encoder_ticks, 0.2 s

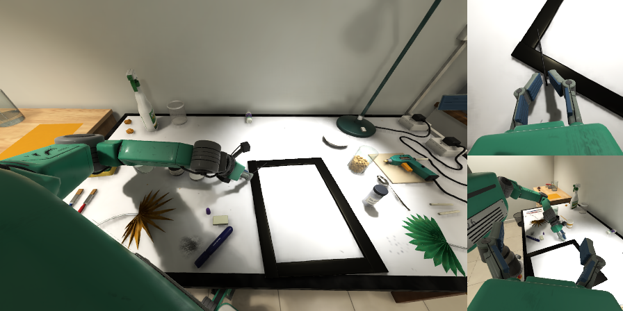R joints 143 35 27 103 37 -69 80, 438 -131 1142, -27 94 -21, 94 21 -28, 116. L joints 43 53 114 128 31 64 59, 472 197 777, 58 -30 -76, -30 -94 14, 14. Torso joints 252. Base. Camera 113 41 1258, 61 36 -70, 50 -86 0
3678,2444,2353,3225,2466,1266,2964,116,2541,2654,3340,3510,2400,2777,2725,14,252,0,0,2048

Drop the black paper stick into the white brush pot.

3677,2444,2352,3225,2466,1266,2964,116,2537,2653,3336,3504,2392,2769,2725,14,252,0,0,2048
